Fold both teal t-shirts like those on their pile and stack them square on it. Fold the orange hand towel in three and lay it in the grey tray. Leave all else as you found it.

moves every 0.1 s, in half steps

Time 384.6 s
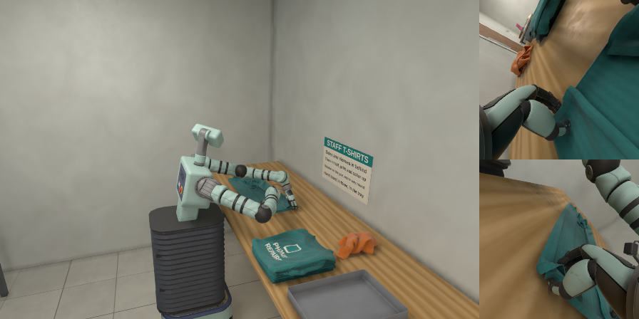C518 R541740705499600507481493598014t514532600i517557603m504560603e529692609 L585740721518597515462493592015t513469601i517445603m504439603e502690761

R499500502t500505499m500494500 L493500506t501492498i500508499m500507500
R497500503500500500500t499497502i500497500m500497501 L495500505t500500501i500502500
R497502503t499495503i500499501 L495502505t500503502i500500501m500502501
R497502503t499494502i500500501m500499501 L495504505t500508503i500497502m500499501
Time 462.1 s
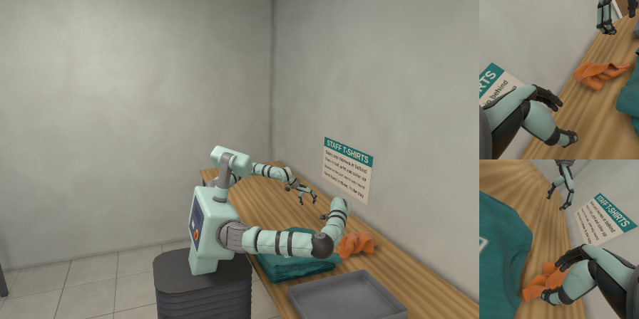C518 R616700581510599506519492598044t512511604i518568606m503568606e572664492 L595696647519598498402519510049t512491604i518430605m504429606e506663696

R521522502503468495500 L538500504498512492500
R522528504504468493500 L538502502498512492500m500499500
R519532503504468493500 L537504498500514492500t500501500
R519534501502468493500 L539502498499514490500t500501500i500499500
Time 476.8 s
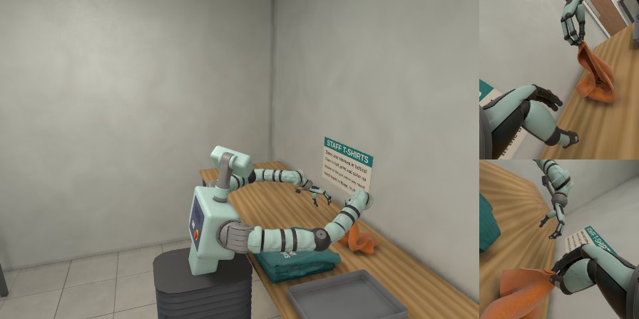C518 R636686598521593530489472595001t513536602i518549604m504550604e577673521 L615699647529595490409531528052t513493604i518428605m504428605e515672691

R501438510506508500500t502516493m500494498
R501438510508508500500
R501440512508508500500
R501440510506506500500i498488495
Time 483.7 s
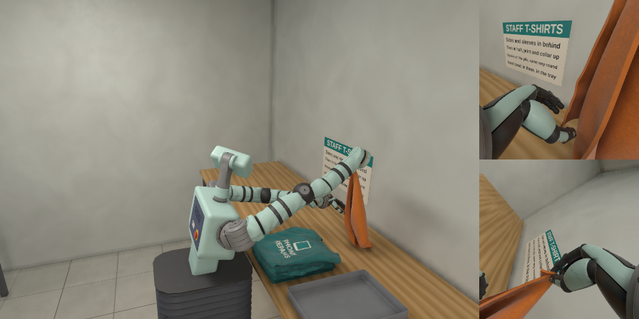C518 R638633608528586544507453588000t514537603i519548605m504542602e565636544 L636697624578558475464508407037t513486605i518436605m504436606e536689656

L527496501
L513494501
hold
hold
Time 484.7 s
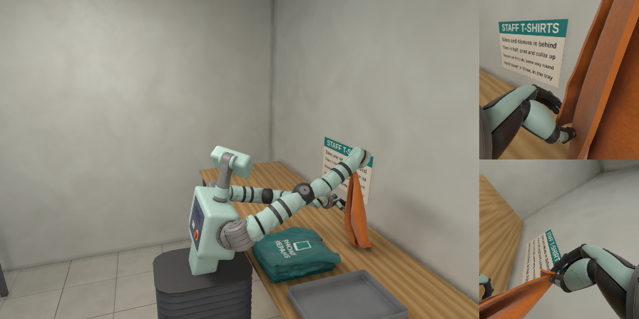C518 R638633608528586544507453588000t514537603i519548605m504542602e565636544 L642697624578557475464509407036t513485605i518436605m504436606e538688653

Lt500498500i500502500m500503500
Lt500495499i500503499m500503499
Lt500490498i500507499m500504499
Lt499500500i500500501m500501500
Lt500494499i500504500m500503500
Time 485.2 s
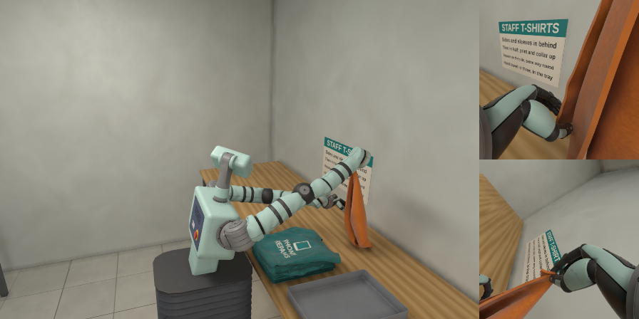C518 R638633608528586544507453588000t514537603i519548605m504542602e565636544 L642697624578557475464509407023t513477603i518443605m504441604e538688653

Lt500503501i500499501m500501501
Lt500501501i500501500m499500500
Lt500495499i500505499m500502499
Lt500501500i500501500m500501500
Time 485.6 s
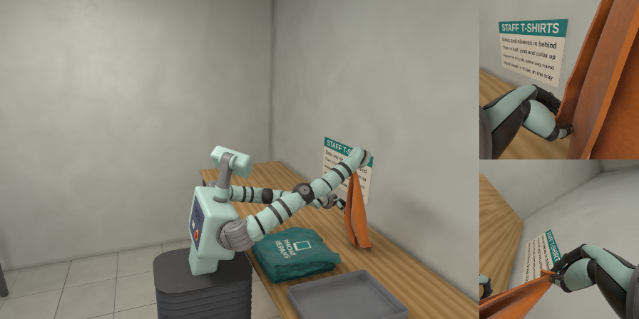C518 R638633608528586544507453588000t514537603i519548605m504542602e565636544 L642697624578557475464509407023t513478604i518443605m503441605e538688653

Lt501492498i500506498m500504499
Lt500501501i500500501m500500501
Li500499500
Lt500495499i500503500m500502500
Lt500500501i500501500m500502500
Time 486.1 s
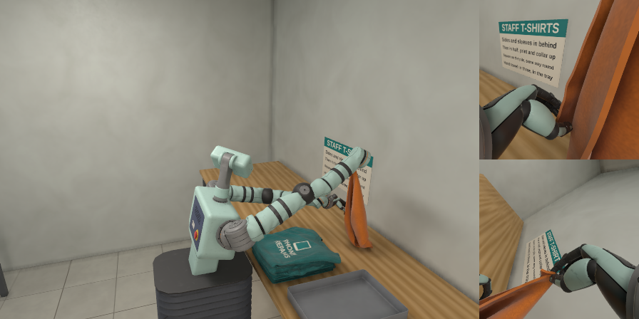C518 R638633608528586544507453588000t514537603i519548605m504542602e565636544 L642697624578557475464509407018t513475604i518446605m503443605e538688653

Lt500497500i500502500
Lt501490497i500506498m500504499
Lt500499500i500502500m500504500
Lt500497499i500502500m500501500
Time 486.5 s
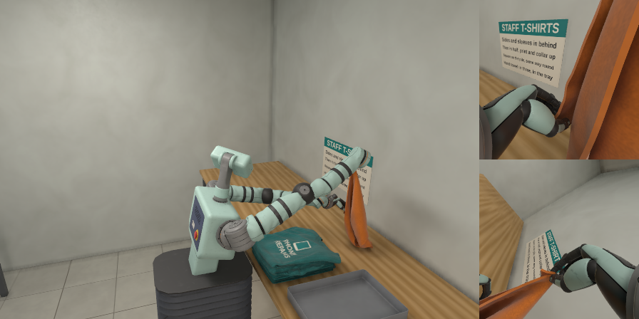C518 R638633608528586544507453588000t514537603i519548605m504542602e565636544 L642697624578557475464509407006t514468603i518451604m503447605e538688653

Lt499504502i500497502m500500501
Lt500499500i500501500m500501500
Lt501490497i499507498m500505499
Lt500502501i499500500m500502500
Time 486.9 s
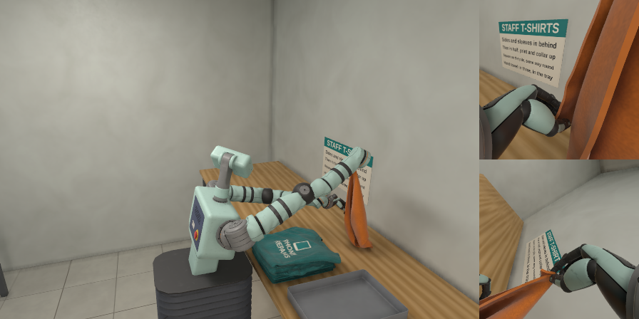C518 R638633608528586544507453588000t514537603i519548605m504542602e565636544 L642697624578557475464509407005t513468603i518451605m503449605e538688653

Lt499503501i500499501
Lt500496499i500503499m500501499
Lt502485494i500510496m500505498
Lt502480491i499513494m500507497
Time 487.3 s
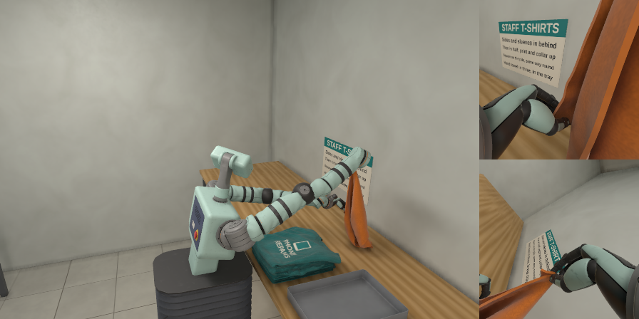C518 R638633608528586544507453588000t514537603i519548605m504542602e565636544 L642697624578557475464509407002t513467603i517453604m503451604e538688653

Lt502482492
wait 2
Li501512495
hold
Lt503482492
Lm501505498
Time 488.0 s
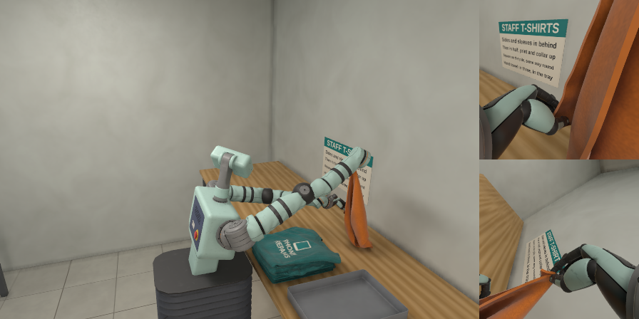C518 R638633608528586544507453588000t514537603i519548605m504542602e565636544 L642697624578557475464509407000t513466603i518453604m504452604e538688653

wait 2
Li499513495
R493498496e507510496 L495494504502502501500
R492496494502502499500e514516484 L491486511505504503500
R493492491e514520477 L489476520508508508500m500506498
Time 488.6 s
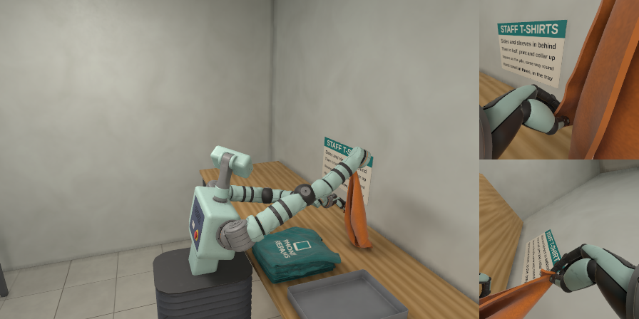C518 R638633608528585544508452588000t514537603i519548605m504542602e566638542 L641696626577559475462510408001t514466603i519453605m504452604e537688655

R494490487504502499500e514514477 L485468529511510511500e495478526
R494488485506504498500 L482464532514512513500
R496490487504504499500 L484464533514514513500t502481491
R497484488504504499500 L486456533516514512500
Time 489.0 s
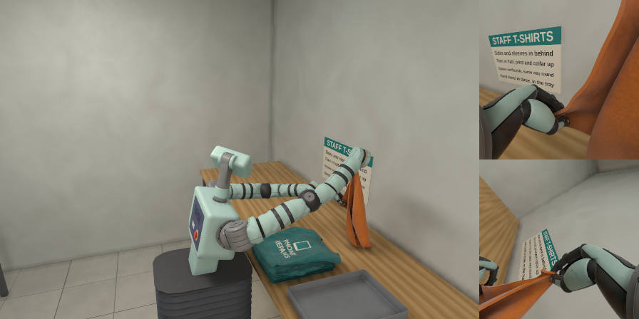C518 R639630606530584545510450586000t514537603i519548605m504542602e569640536 L639689632569568475453515413000t514466603i519453605m504453604e536682662

R495486489504504501500 L484458531516512512500
R496486487506504500500 L483456530515512510500
R496486485506504498500 L483456530515512510500
R496488487504504499500 L485454529518512512500
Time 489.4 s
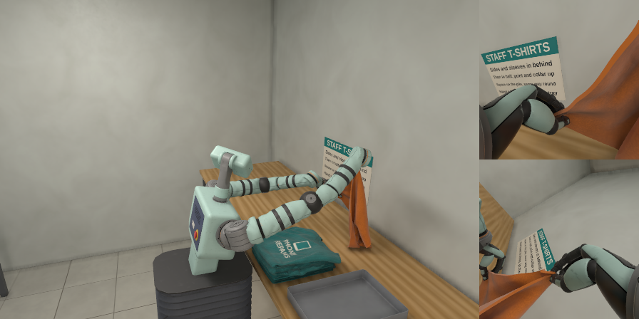C518 R640628603531582547513447584000t514537603i519548605m504542602e570641532 L635681639560577478443521420000t514466603i519453605m504453604e534676667

R497488488504502499500 L487452527517512510500
R498486486504502499500 L484452525517510508500
R496486487504504499500 L484450523517510508500
R497486488504504499500 L486448523517510508500e497462505
